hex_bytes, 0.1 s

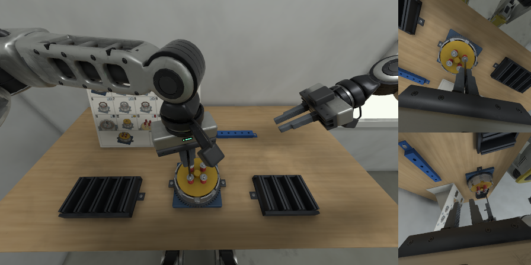R 230 255 271, -77 64 0, 0 0 -100, 22. L -27 279 168, 0 100 0, -96 0 -30, 4. Base. Head 0 47. Camera 1305, 0 73 68, 100 0 0

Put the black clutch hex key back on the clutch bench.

800800800800800800CBE80480181B800800800FF7800800800800800
